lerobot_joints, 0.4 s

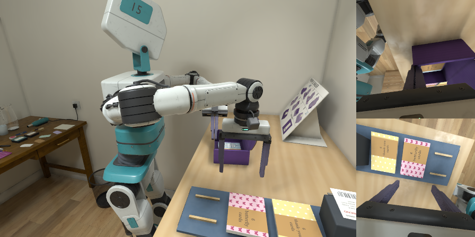R joints 119 53 -115 95 -73 88 -47, 476 -308 110, 0 1 -100, -100 9 0, 111. L joints 86 54 -93 118 -73 49 -35, 393 50 49, -1 -66 -75, 100 -1 0, 3. Torso joints 389. Base. Camera 383 -880 498, -17 92 -35, 99 16 -4
{"right_j1.pos": 119.2, "right_j2.pos": 53.3, "right_j3.pos": -114.7, "right_j4.pos": 95.2, "right_j5.pos": -72.7, "right_j6.pos": 87.8, "right_j7.pos": -46.8, "right_grip.pos": 87, "left_j1.pos": 85.8, "left_j2.pos": 54.4, "left_j3.pos": -93.0, "left_j4.pos": 118.3, "left_j5.pos": -72.6, "left_j6.pos": 49.5, "left_j7.pos": -35.3, "left_grip.pos": 2, "t1.pos": 389.5, "forward.pos": 0.0, "left.pos": 0.0, "turn_left.pos": 0.0}

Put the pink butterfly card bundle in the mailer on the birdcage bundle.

{"right_j1.pos": 118.9, "right_j2.pos": 58.8, "right_j3.pos": -117.0, "right_j4.pos": 87.8, "right_j5.pos": -75.3, "right_j6.pos": 89.2, "right_j7.pos": -57.4, "right_grip.pos": 87, "left_j1.pos": 85.4, "left_j2.pos": 54.5, "left_j3.pos": -92.9, "left_j4.pos": 118.2, "left_j5.pos": -72.3, "left_j6.pos": 49.2, "left_j7.pos": -35.9, "left_grip.pos": 0, "t1.pos": 389.9, "forward.pos": 0.0, "left.pos": -0.1, "turn_left.pos": 0.0}
